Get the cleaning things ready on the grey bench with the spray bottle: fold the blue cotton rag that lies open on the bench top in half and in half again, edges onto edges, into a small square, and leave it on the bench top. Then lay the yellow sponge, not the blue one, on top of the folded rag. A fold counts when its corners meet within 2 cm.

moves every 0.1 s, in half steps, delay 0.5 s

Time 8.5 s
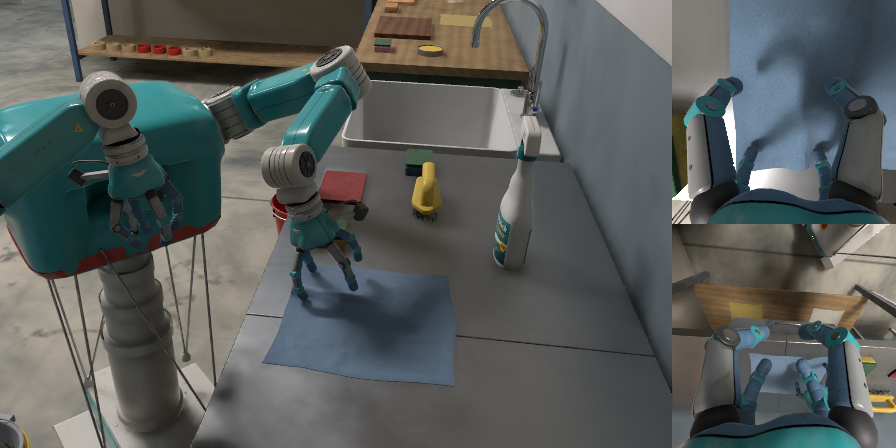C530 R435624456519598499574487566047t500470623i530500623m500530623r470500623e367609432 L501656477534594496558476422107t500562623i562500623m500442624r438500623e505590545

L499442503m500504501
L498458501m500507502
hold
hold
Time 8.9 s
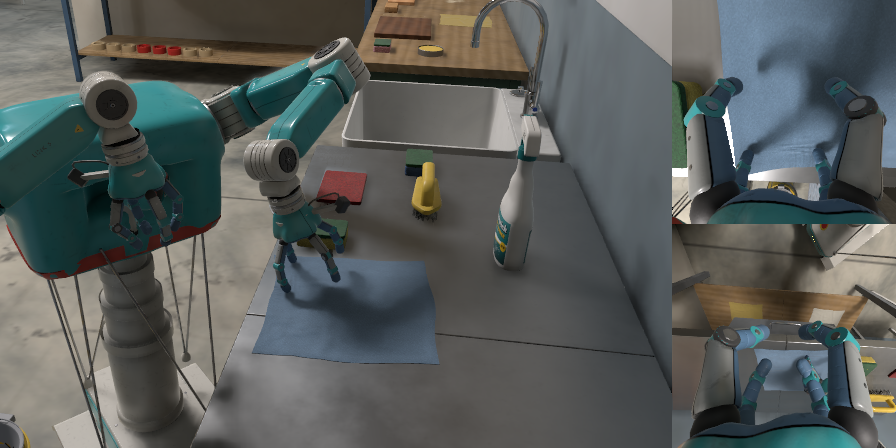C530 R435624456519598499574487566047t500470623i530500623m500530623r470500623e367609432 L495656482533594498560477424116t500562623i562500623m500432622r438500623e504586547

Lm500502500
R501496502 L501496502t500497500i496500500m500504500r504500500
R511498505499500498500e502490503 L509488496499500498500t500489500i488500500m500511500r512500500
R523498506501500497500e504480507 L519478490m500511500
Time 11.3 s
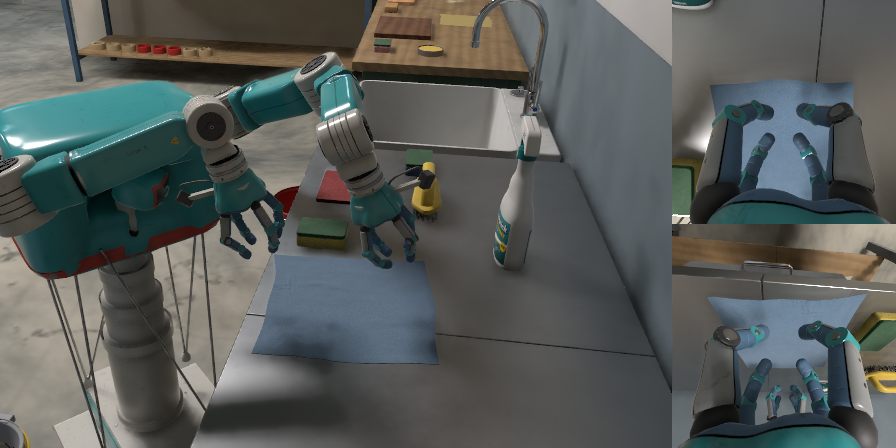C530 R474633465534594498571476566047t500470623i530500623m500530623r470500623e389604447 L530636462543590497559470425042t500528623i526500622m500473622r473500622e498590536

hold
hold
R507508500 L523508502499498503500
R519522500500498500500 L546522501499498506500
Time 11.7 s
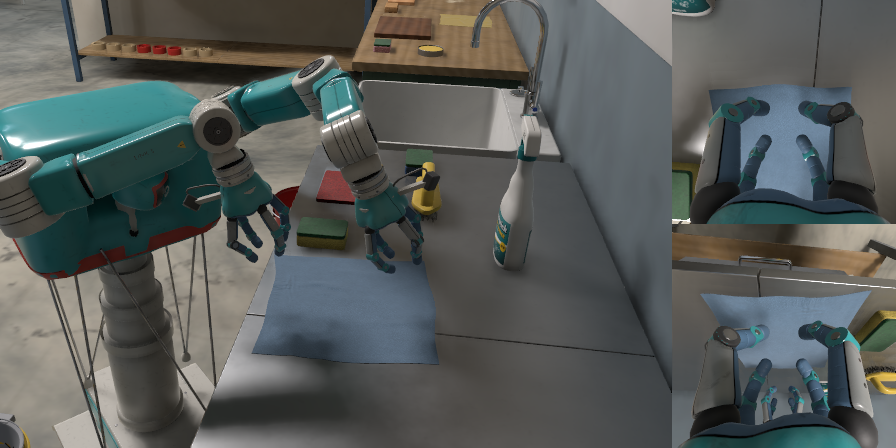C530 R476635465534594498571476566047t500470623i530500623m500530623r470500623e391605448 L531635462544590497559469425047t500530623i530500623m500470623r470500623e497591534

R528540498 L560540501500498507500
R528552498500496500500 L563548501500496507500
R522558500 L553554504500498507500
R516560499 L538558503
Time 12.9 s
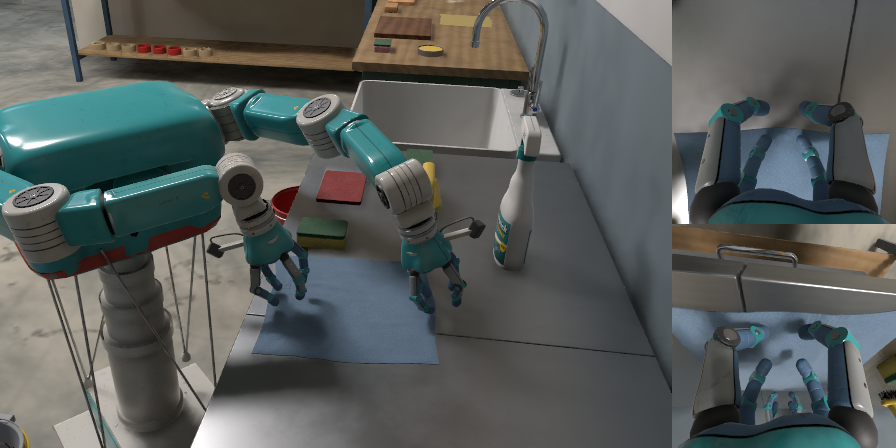C530 R484657464534594499569476568047t500470623i530500623m500530623r470500623e396617451 L549657462537593499563474427047t500530623i530500623m500470623r470500623e499608529

Rt500496502 Lm500494502
Ri504500502 Lm500493502r495500502
Rt500501501i499500501m500496500r504500500 Lt500496500i496500500m500500502r501500502
Rt500503501i497500501m500495500r505500500 L500510500t500495500i495500500m500502502r503500501
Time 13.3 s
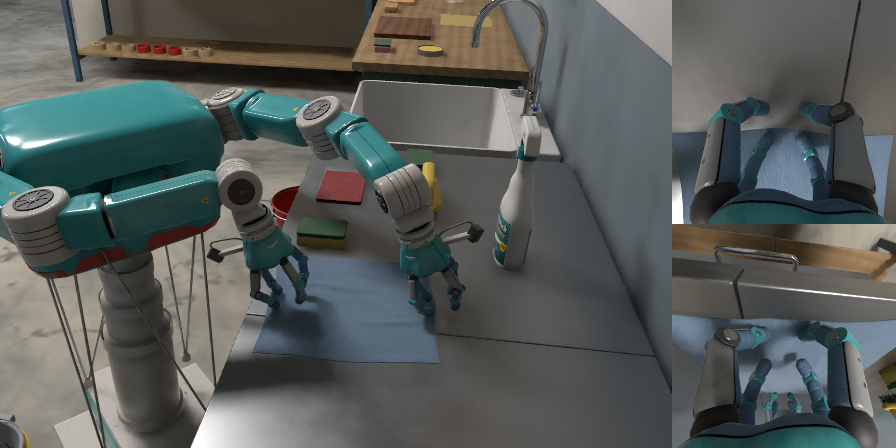C530 R484658464534594498569476568044t500472622i528500622m500530623r470500623e395619450 L548658462537593498563473427043t500530623i530500623m500473622r472500622e499609528

R498508501i496500501 L498510501i495500500m500502501
R498508501t500503501i497500501m500495500r505500500 L497510502t500495500i495500500m500503501r503500501
R497508499t500503501i497500501m500495500r505500500 L497510502t500495500i495500500m500502501r503500501
R497508499t500503501i497500501m500495500r505500500 L496508501t500495500i495500500m500502501
R497508499t500503501i497500501m500495500r505500500 L496508501t500495500i495500500m500501502r502500502
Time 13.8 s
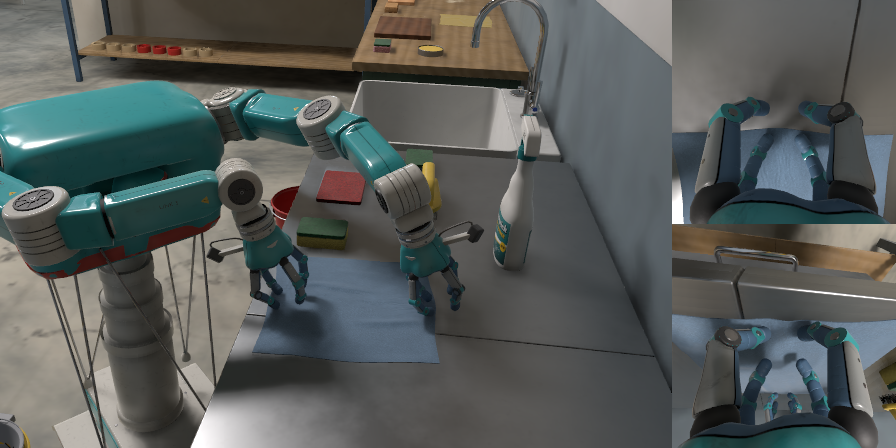C530 R484658464534594498569476568044t500472622i528500622m500530623r470500623e396619451 L548658462537593498563473427043t500530623i530500623m500473622r473500622e499609529

R497508502t500503501i497500501m500495500r505500500 L496508501t500495500i494500500m500501502r501500502
Rt500502501i497500501m500495500r505500500 L496508501t500495500i494500500m500501502r501500502
R498506501t500502501i497500501m500495500r505500500 L496508501t500495500i494500500m500501502r501500502
R497506499t500502501i497500501m500495500r505500500 L496508501t500495500i494500500m500501502r501500502
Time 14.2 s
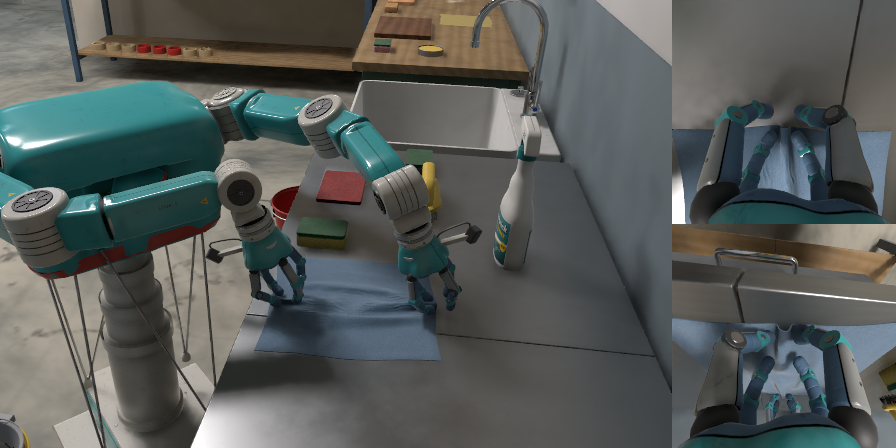C530 R483658464534594498569476568032t500479622i522500622m500524623r476500623e395619450 L547658462537593498563474427029t500523623i524500623m500481621r481500622e500609529

R496506501t500502501i497500501m500495500r505500500 L494508502t500495500i494500500m500501502r502500502
R496506501t500502501i497500501m500495500r505500500 L494508502t500495500i494500500m500501502r502500502
R496506501t500502502i498500501m500495500r505500500 L494508502t500495500i494500500m500501502r502500502
Ri497500501m500494500r506500500 Lt500495500i494500499m500502501r503500501
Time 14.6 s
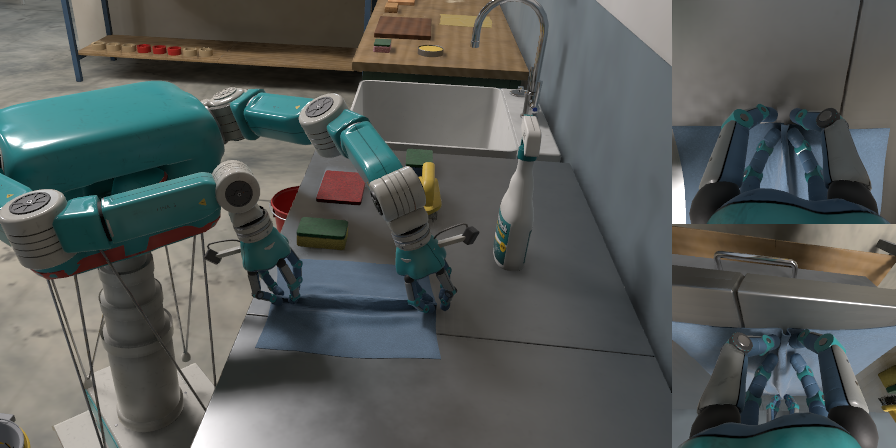C530 R483659465534594498569476568020t500485622i515500622m500518623r482500623e395619449 L546659462537593498563473427018t500517623i518500624m500486621r486500621e500608530

R496508501t500503501i496500501m500494500r506500500 L494512502t500495500i493500499m500503501r502500501
R496510501t500498500m500494499r506500499 Lt500494499i491500500m500504500r499500500
Ri499500500m500493499r507500499 Lt500492499i491500501m500499500
Rm500491501r509500501 Lt500492499i489500499m500499500
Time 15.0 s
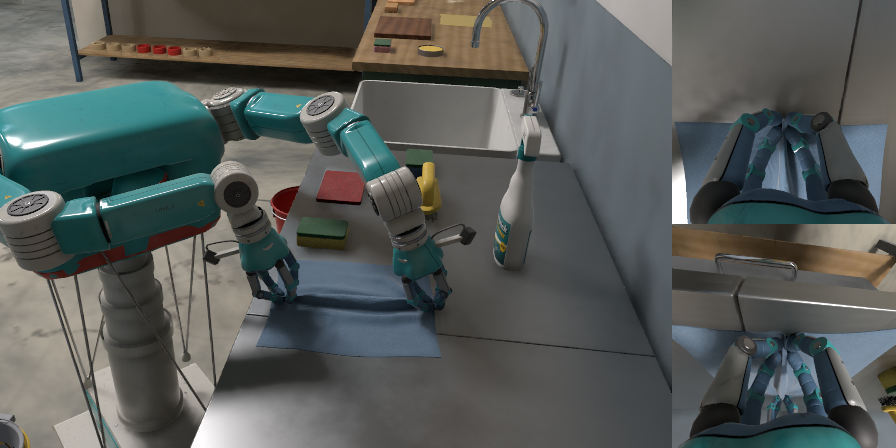C530 R482659465535594498569476568011t500490622i511500622m500514623r486500623e394620449 L545659462537593498563473427009t500512623i512500624m500490622r490500622e501608531

Rr510500500 Lt500493499
R498506497i499500500m500489499r507500497 L498510501t500491495i482500492m500510496r509500496
R499490496t500512494i481500488m500474481r526500481 L498494501t500479484i462500474m500527481r527500481
R500470493500498500500t500523484i466500471m500458460r541500461 L498472501500498500500t500469471i449500450m500539463r539500463
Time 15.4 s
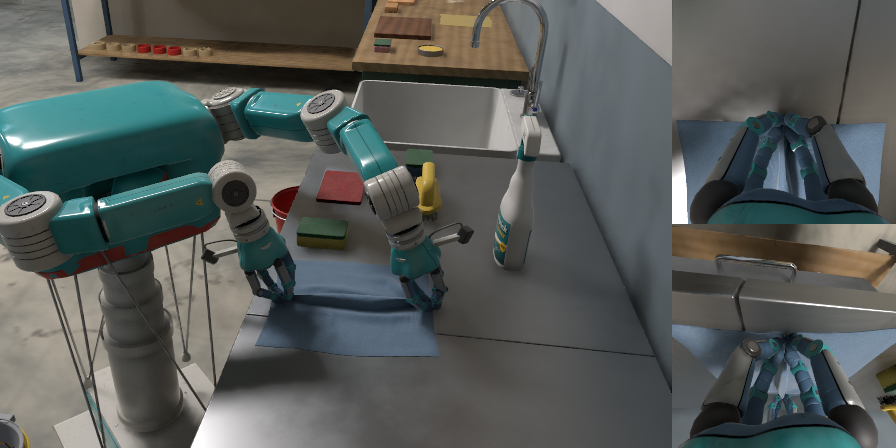C530 R482659465535594498569475568005t500491623i509500624m500509625r491500625e393620448 L545659462538593498563473427004t500508624i509500626m500491623r491500623e501607531

R503440486497494495500t500527479i462500463m500455451r546500454 L500440500496494498500t500467467i447500442m500541456r541500457
R503418476492490491500t500521485i468500473m500460464r540500466 L501418502492490498500t500468469m500540457r540500458
R508420461486484486500t500516490i474500481m500466474r533500476 L504418499488486496500i448500443
R511428445481480482500t500514492i478500484m500470478r530500480 L508428497485480496500m500540458
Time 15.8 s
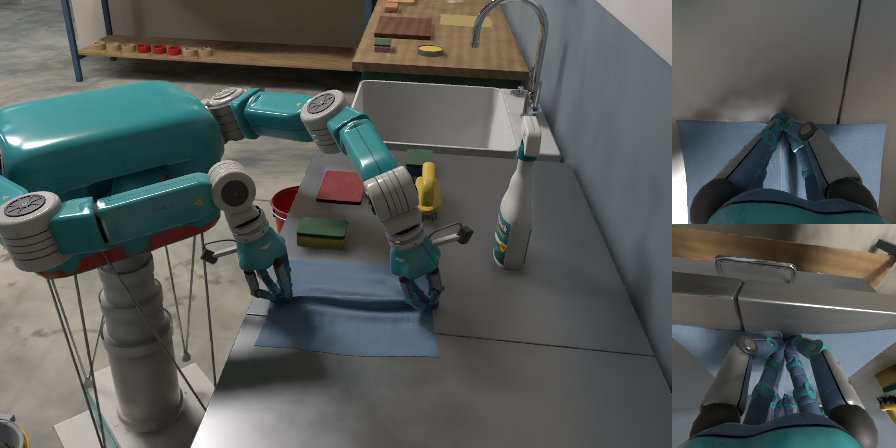C530 R481659465535594499569475568006t500489623i509500624m500509629r491500628e393620448 L544659462538593498563473427000t500504625i506500628m500491623r490500623e501607531

R512436439478478481500 L507436496482476495500
R514442438477478479500i477500484 L506442494481476496500
R517454438476478478500r530500479 L507450496479476497500
R519462437474478479500e481494486 L504458495479478497500
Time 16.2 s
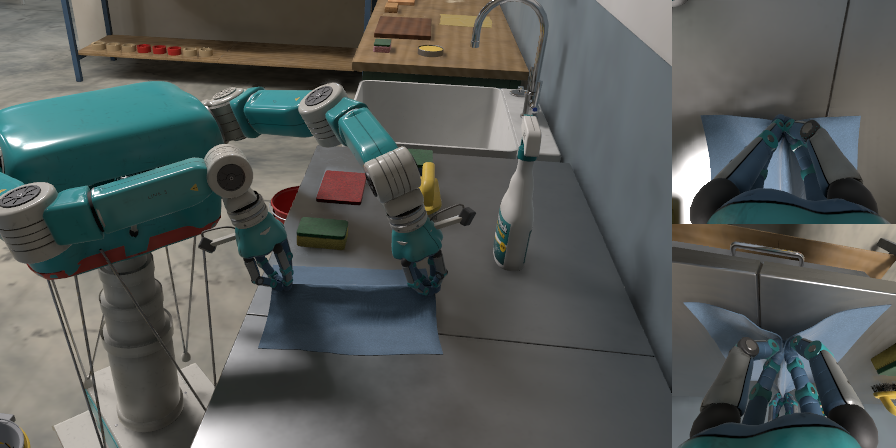C530 R482651462537593498566475570002t500491622i507500623m500507627r493500626e393615448 L545651462538592498565472429000t500503623i504500627m500492622r492500622e500603531

R520468439473480482500e487492492 L502466496481478496500r539500459
R521472441473482482500 L501472494482476498500e494488502
R522480440472482480500 L500478493483476499500e491488501
R524482439471482481500 L499480491481476500500
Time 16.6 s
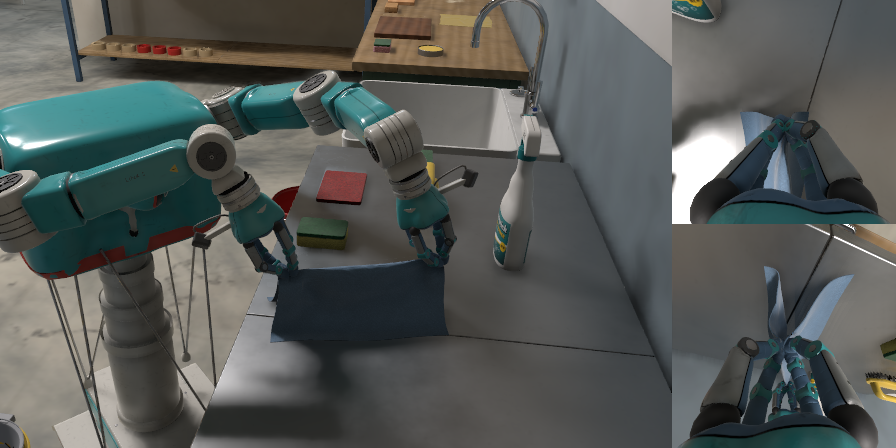C530 R486634448551585491550479584003t500491622i507500623m500507627r493500626e389610446 L546635461542590492575460446000t500503623i504500627m500492622r492500622e497597531

R525490440469482482500 L497488492481476500500
R527494444469484482500 L497492492482478502500
R529500445469484482500 L494496492484478501500
R528502448470486484500 L493500490484478501500
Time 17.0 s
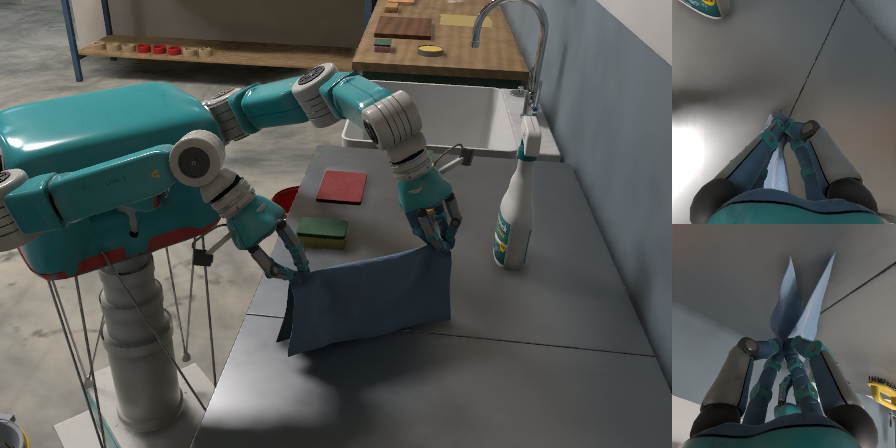C530 R491627435565574484533490594003t500491622i507500623m500508627r494500626e386608443 L547628459546588487581452467000t500503623i504500627m500492622r492500622e497594532

R525502455474490486500 L493502490485480503500
R520502465478492488500 L496502493487486502500
R511502481 L496500498493492500500
R503498493496498498500
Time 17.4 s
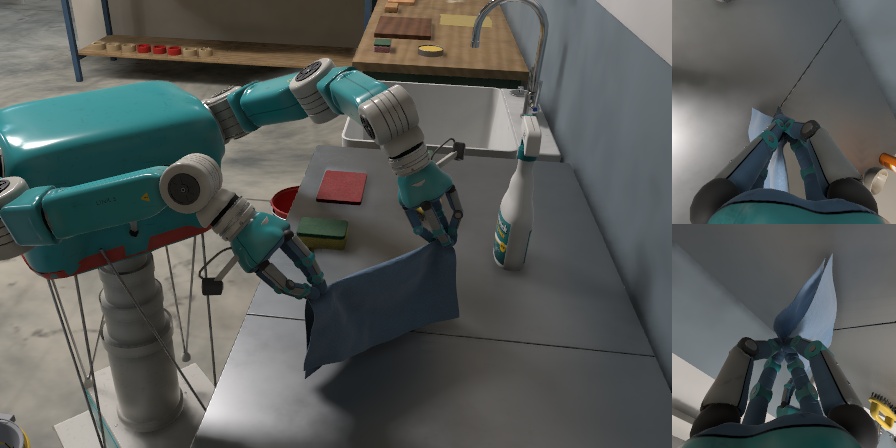C530 R496625423575562479522506597003t500491622i507500623m500508627r494500626e386611443 L547625457548586483585449486000t500503623i504500627m500492622r492500622e496592533

hold
hold
hold
hold
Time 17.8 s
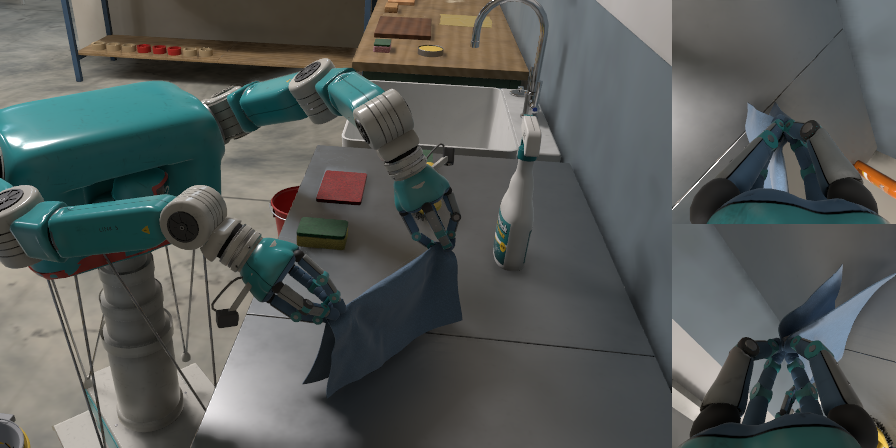C530 R503626411584548475514525596003t500491622i507500623m500508627r494500626e390616445 L546626455550584480586450506000t500503623i504500627m500492622r493500622e496592533

hold
hold
hold
hold
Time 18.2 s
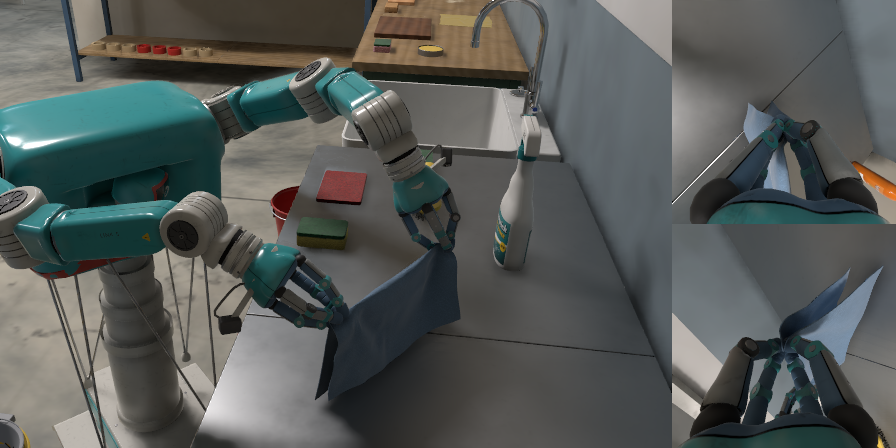C530 R503626410585546475513526596003t500491622i507500623m500508627r494500626e390616445 L546626455551584480586450508000t500503623i504500627m500492622r493500622e496592533

hold
hold
hold
hold
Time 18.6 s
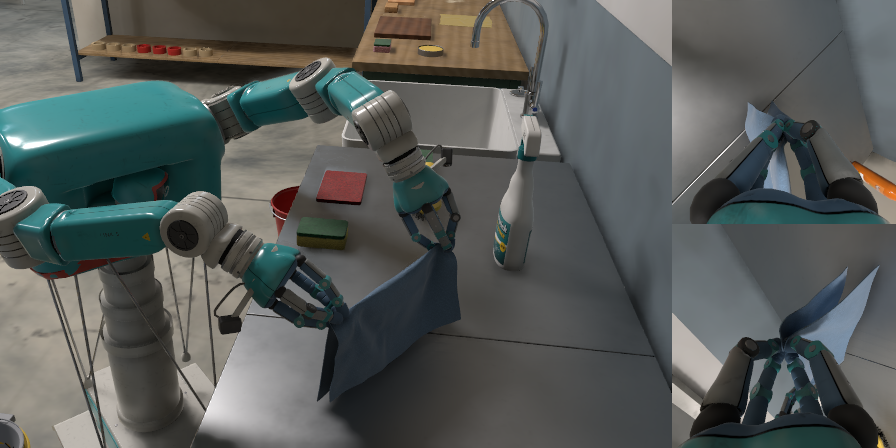C530 R503626410585546475513526596003t500491622i507500623m500508627r494500626e390616445 L546626455551584480586450507000t500503623i504500627m500492622r493500622e496592533

hold
hold
hold
hold
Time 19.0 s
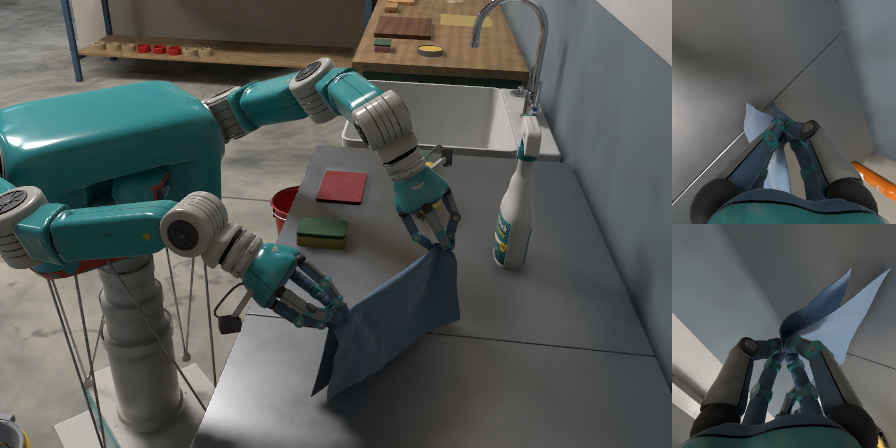C530 R503626410585546475513526596003t500491622i507500623m500508627r494500626e390616445 L546626455551584480586450507000t500503623i504500627m500492622r493500622e496592533

hold
R487508513506498513500 L486508512509498506500
R476518525514496524500 L474520522519496514500
R471522529517496529500 L470526527522496515500
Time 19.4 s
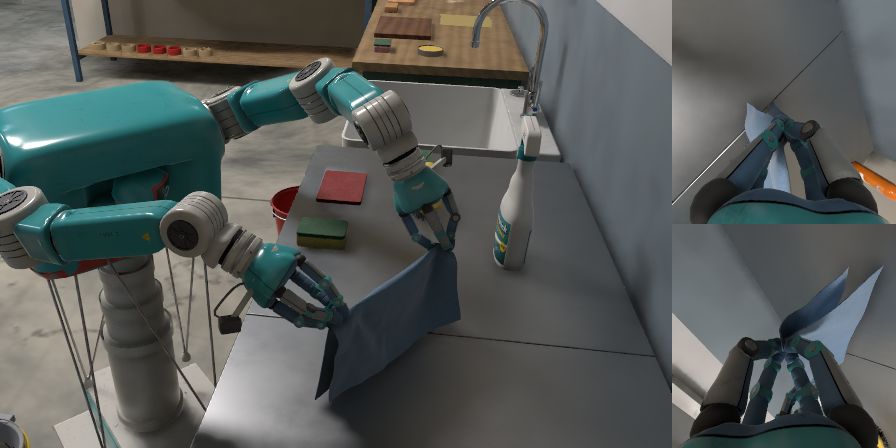C530 R503626410585546475513526596003t500491622i507500623m500508627r494500626e390616445 L546626455551584480586450507000t500503623i504500627m500492622r493500622e496592533

R469526530517496529500 L469528530520496513500
R470526534515494531500 L469530533522496512500
R467526534515494531500 L467530534521496510500
R465530535515496531500 L463532534516496506500
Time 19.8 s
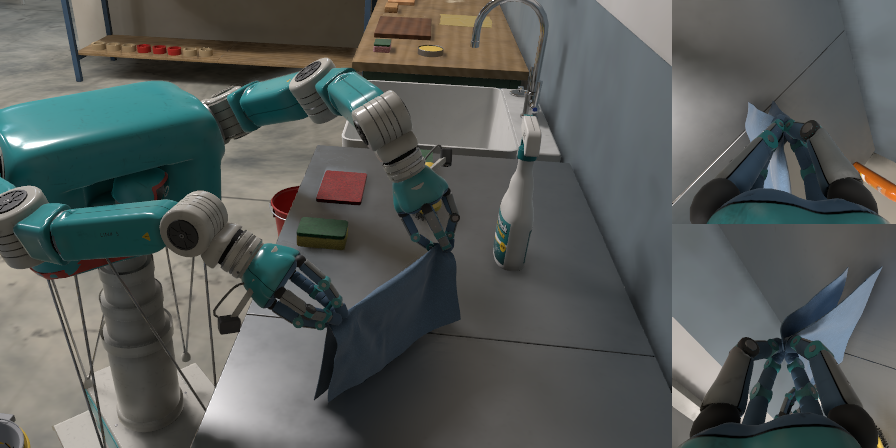C530 R503626410585548476513526596003t500491622i507500623m500508627r494500626e390616445 L546626455550584481586450507000t500503623i504500627m500492622r493500622e496592532

R464534536513498530500m500469478 L462534537509496503500
R463534539512498528500 L460534538501500497500
R463534539510498527500 L462534540492502488500
R462534540505498518500 L460534541488502486500
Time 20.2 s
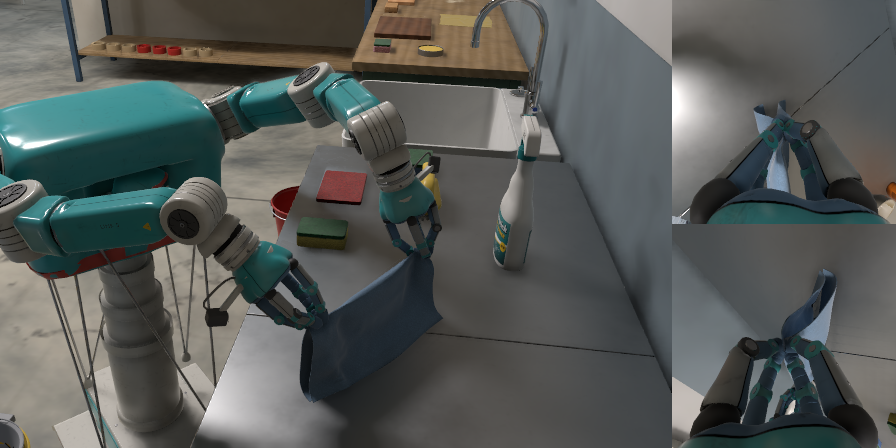C530 R496633417571569486504515599003t500491622i507500623m500508627r494500626e391614446 L539633462540591498591460502000t500503623i504500627m500492622r493500622e495594531

R460536538e458522458 L458536542487502487500
R458538535494502499500e439526452 L455536541487504487500
R459536539489502491500e438526453 L457538540488504489500
R461534543490502488500e440526460 L462534540489502491500
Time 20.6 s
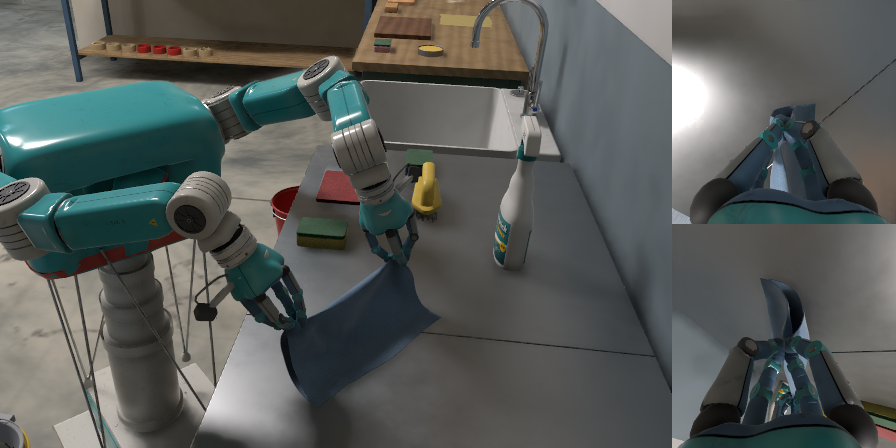C530 R488641425554584495500506600003t500491622i507500623m500508627r494500626e391614447 L531642469539592506592461501000t500502623i504500627m500492622r492500622e500592538

R463532539491502489500 L464530536492502491500
R470524532492502491500 L469524530494502492500
R478516524496500493500 L478518524496500493500
R487508513 L487508513
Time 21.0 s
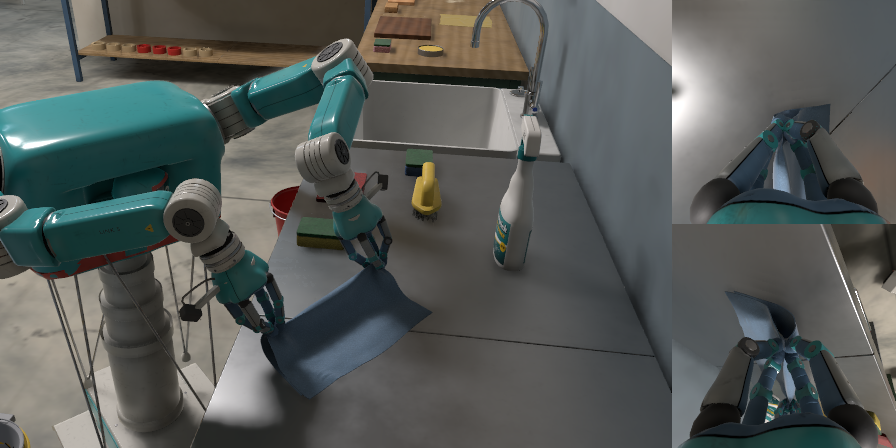C530 R479650433548588496500505600003t500491622i507500623m500507627r494500626e383618439 L522650477549587496587451503000t500502623i504500627m500492622r492500622e506587549

hold
hold
R498496501
Ri478500485r529500480 Lt500469471i450500447m500539459r538500460
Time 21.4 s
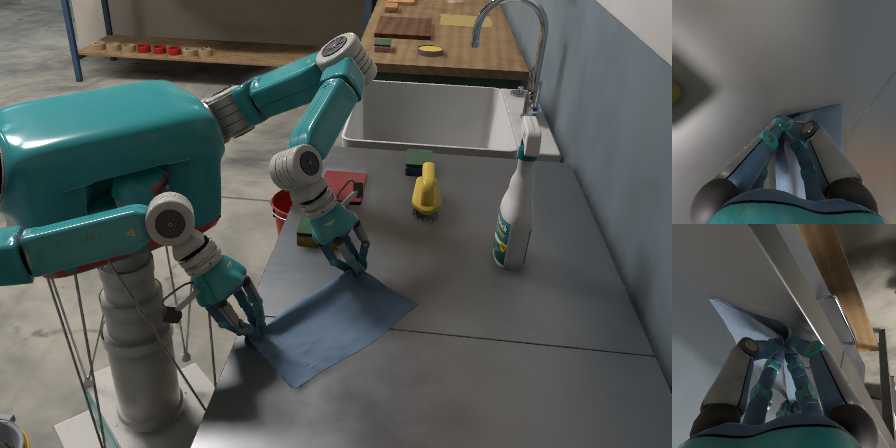C530 R472657440555583488502513599003t500491622i507500623m500508627r494500626e372623432 L515657485554583489584446505000t500502623i504500627m500492622r493500622e508586554

Rt500505495i488500491m500481486r517500487 L499496503499500498500t500481482i460500465m500529474r528500475
R497494502t500489500i509500499m500506495r493500496 L498494504t500505496i482500484m500502494r501500495
Rt500478501i523500500m500523496r475500498 Lt500525500i509500495m500479501r478500501
R498492504t500477502i526500501m500526497r473500498 L497494502t500529501i531500497m500474501r474500502
R498494504m500524498r475500499 L498494504i535500496m500472502r472500503
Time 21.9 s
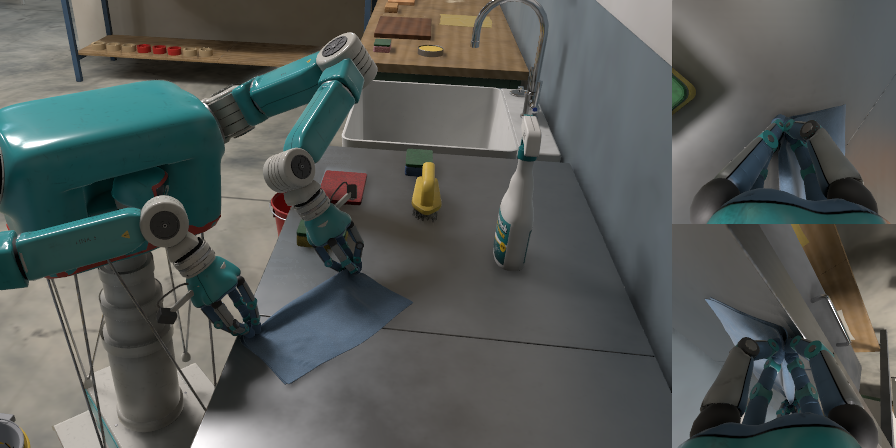C530 R470658442556582488502513599003t500491622i507500623m500508627r494500626e370624431 L513658486556582488583445506000t500502623i504500627m500492622r493500622e508586554

R495496503t500494500i516500501m500512500r488500499 L496494505i526500500m500482501r486500501
R495498503i514500502m500504500r496500500 L495496503t500503500i511500500m500485502r496500500
R497494502i513500502m500500501 L495496503i502500501m500486503
R489478502i513500503 L490480507m500487503r502500500
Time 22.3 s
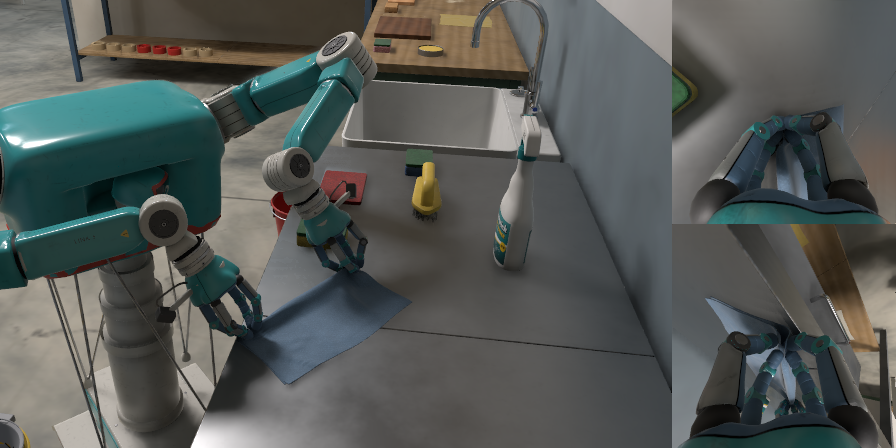C530 R470658442556582488502513599025t500478623i517500622m500516623r484500623e370624431 L513658486556582488583444506016t500515622i503500622m500485621r485500621e508585554

R479458502 L483460511m500487503
R474432505i499500500 L474434512i499500500m500494501
R472420509500502500500i494500499 L469420508501502502500m500504500e481462518
R479432519502510499500 L470430494506510501500m500507499
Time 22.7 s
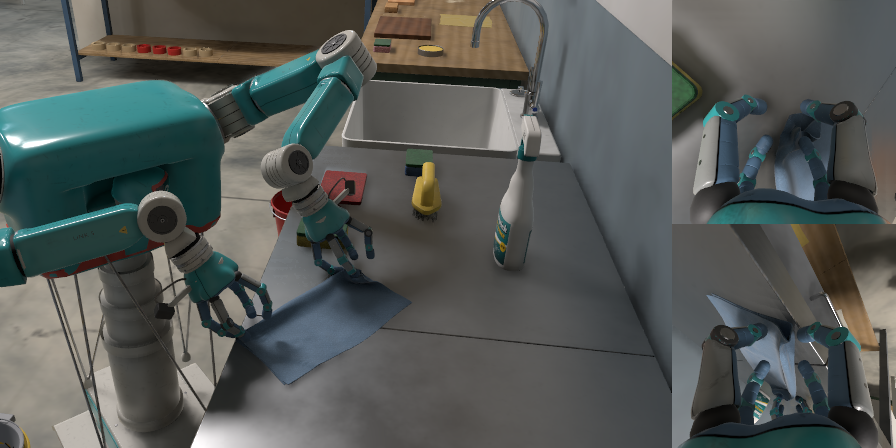C530 R470656442556582488502513599052t500467623i528500621m500533623r467500623e370623431 L512656487556582487583444506047t500532623i533500623m500472621r466500623e508585555

R492458527506520498500i496500500 L475450476511520502500m500507499
R509478532512532497500 L487474463517532503500
R522490533517544496500 L498488458521544503500
R528496534520550494500 L505494456524550503500
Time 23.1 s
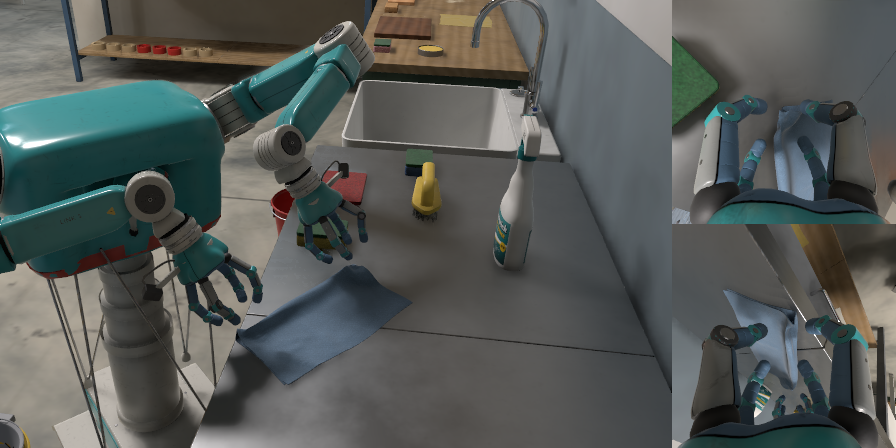C530 R466646443556582488502513599052t500467623i538500623m500532623r467500623e368619430 L508647488556582487583444506059t500532623i533500623m500460624r468500623e506581557

R529496533519552492500e545488525 L506494455524552503500
R529496533519552490500e548488528 L505494453523554502500
R530496535518552488500 L504494455521556503500
R529496536518552488500 L502492453520556501500
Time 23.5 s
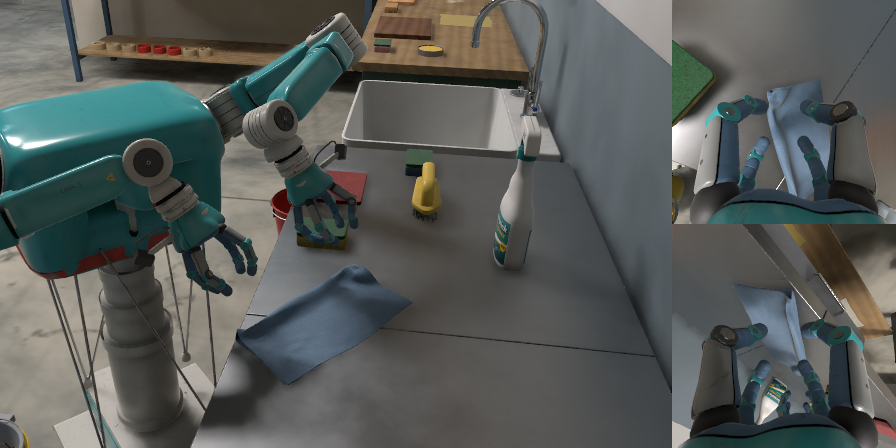C530 R465638448555582483521506598051t500467623i533500623m500532623r467500623e369613431 L504638482552584486583446485052t500532623i532500623m500467623r468500623e503577556

R528494539518552488500 L502492453517556501500
R528494539517552486500 L501490451517556501500
R528494539515552483500 L502492453517558501500
R527496537515552483500 L501492454514558500500
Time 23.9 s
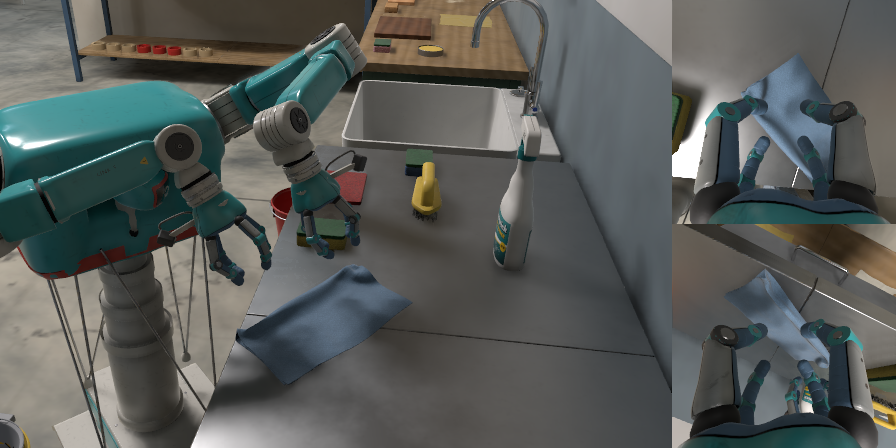C530 R471638455552582475556490582051t500467623i533500623m500532623r467500623e379611437 L506637472544588483571455445052t500532623i532500623m500467623r468500623e502581550

R526496536515550483500 L501492454512556499500
R525494534514544481500 L501492458509550499500
R520494527511536483500 L500494467506542498500
R510496515506522491500 L500496481503524498500
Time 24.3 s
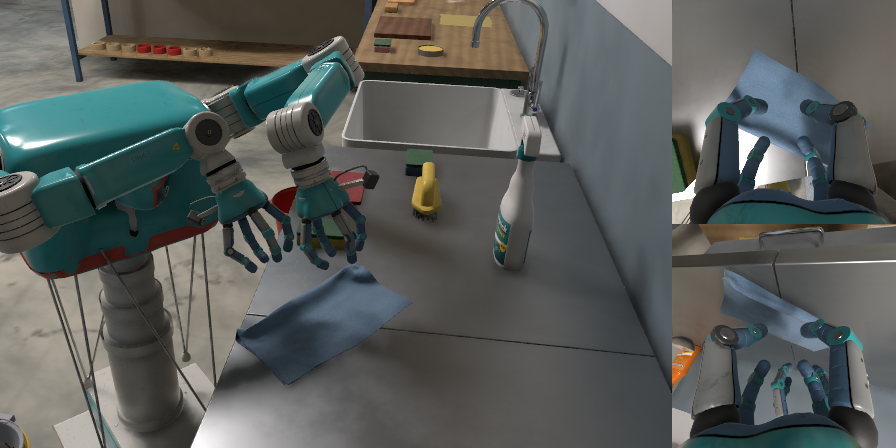C530 R478638463548581466581474553051t500467623i533500623m500532623r467500623e389610445 L506636461535592480542466416052t500532623i532500623m500467623r468500623e501585544

L499496496502508499500
L498496501
hold
R502498499 L500498500
